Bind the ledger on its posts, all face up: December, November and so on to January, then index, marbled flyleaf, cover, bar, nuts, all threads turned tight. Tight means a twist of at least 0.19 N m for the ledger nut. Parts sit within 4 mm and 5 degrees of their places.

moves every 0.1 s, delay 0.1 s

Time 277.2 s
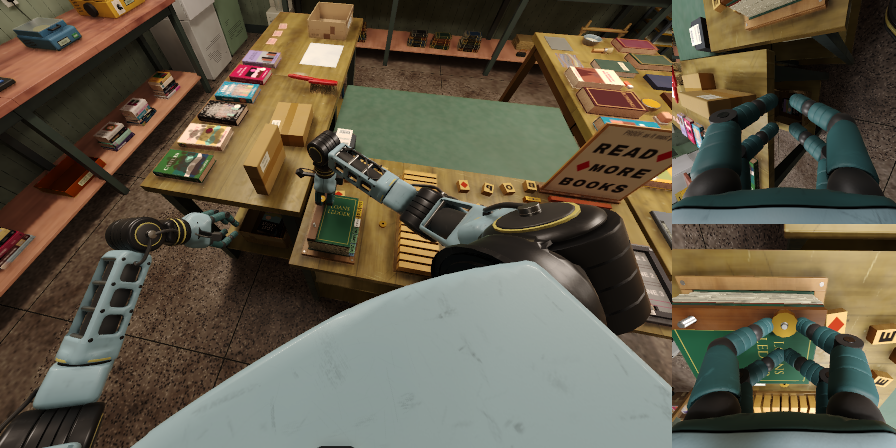C560 R490657366500600500517500599019t519483631i519518631m481505627r481495627e547601314 L423638328533579551486558419011t519513631i519486631m481486631r481514631e403602223 E470560

Rt499500500i500499500m500501500r500501500
Rt500498500i500502500m500502500r500498500
Rt500496500i500504500m500504500r500496500
Rt500490500i500510500m500513502r500486502
Rt500488499i500511499m500517503r500482503
Rt500493500i500506500m500516503r500483503
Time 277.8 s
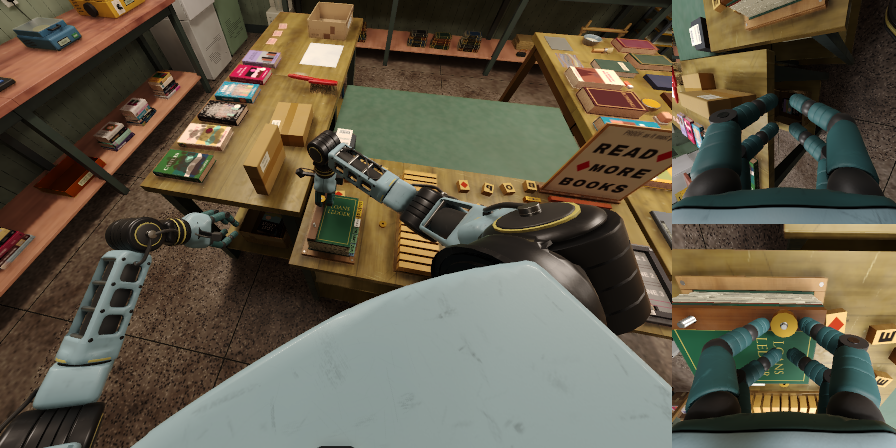C560 R490657366500600500517500599034t518475631i519525632m481513628r481487628e547601314 L423639328533579551486557419011t519513631i519486631m481486631r481514631e403602223 E470560

Rt500498500m500511502r500488502
Rm500507501
Rm500504501
R500500499500499500500
R500499500500498500500r500499500
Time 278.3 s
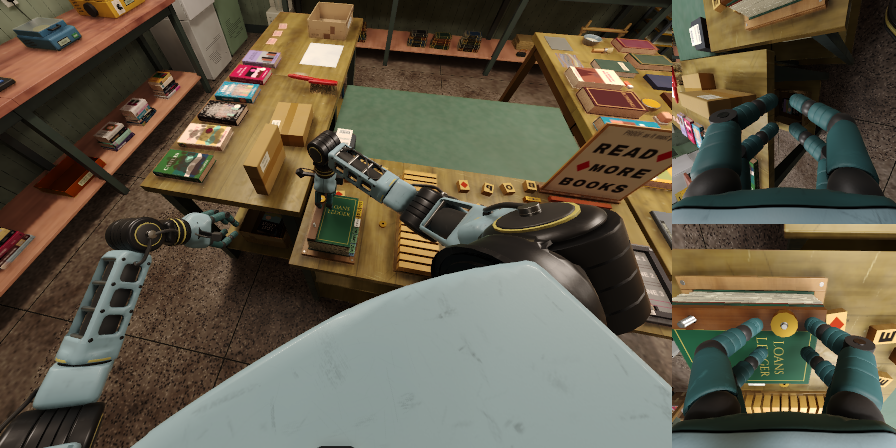C560 R490657366500600500517500599042t518471631i519529631m481528631r481472631e547601314 L423639328533579551486558419011t519513631i519486631m481486631r481514631e403602223 E470560

R500499501500491500500m500501500
R501497502500481500500
R501497504501470500500
R501498505501464500500
R500500506500461500500
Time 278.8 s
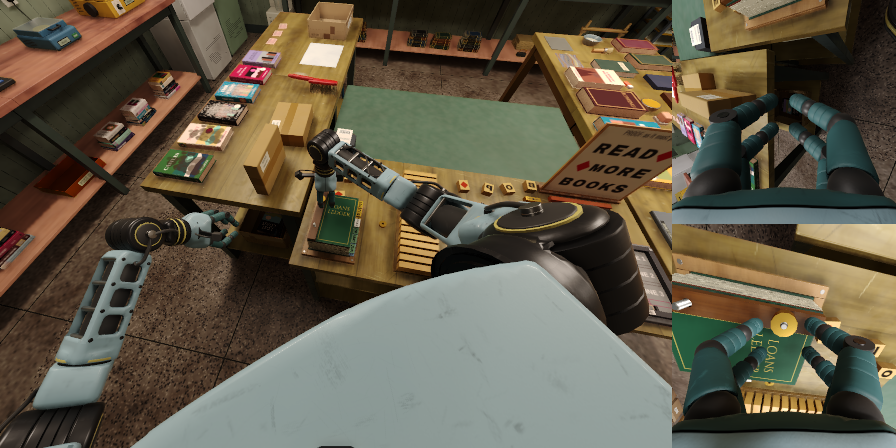C560 R490656367500600500494500600042t518471631i519529631m481529631r481472631e548600315 L423638328533579551486558419011t519513631i519486631m481486631r481514631e403602223 E470560

R499501506500460500500
R498501504500467501500
R499501502500479500500
hold
hold
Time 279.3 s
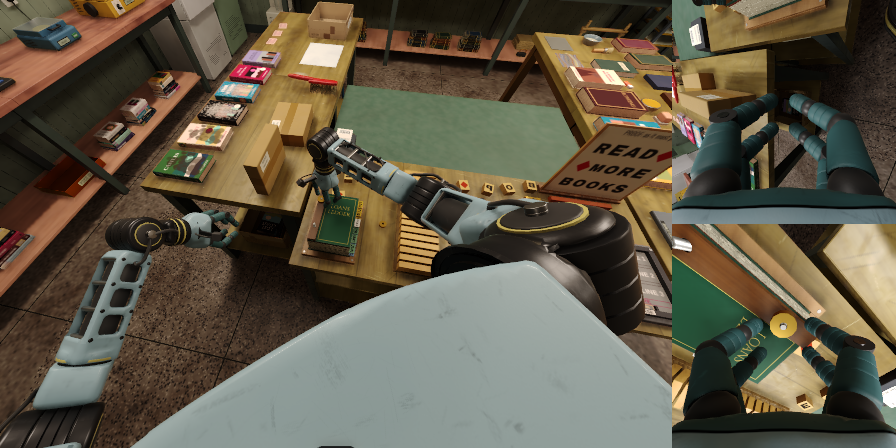C560 R490657369500600500450500587042t518471631i519529631m481529631r481472631e548597318 L423639328533579551486558419011t519513631i519486631m481486631r481514631e403602223 E470560

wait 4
R500499498
hold
hold
hold
R500500499t500506500i500493500m500494500r500505500
Rt500512500i500487500m500488500r500511500
Rt500512500i500487500m500488500r500512500
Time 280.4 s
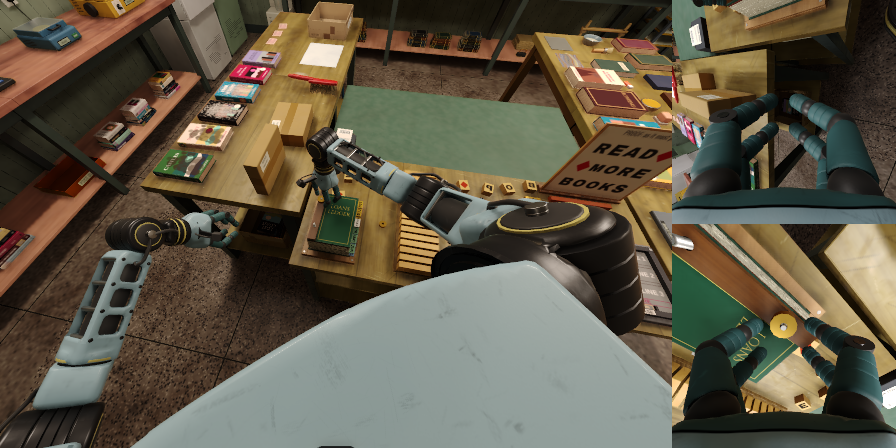C560 R490657369500600500449500586040t518472631i519528631m481528631r481472631e547597318 L423638328533579551486558419011t519513631i519486631m481486631r481514631e403602223 E470560

Ri500495499r500508500
Rt500507497i500488495m500489496r500510496
Rt500518491i500471485m500475487r500525487
Rt500528484i500458472m500463475r500537475
Rt500529484i500458471m500469477
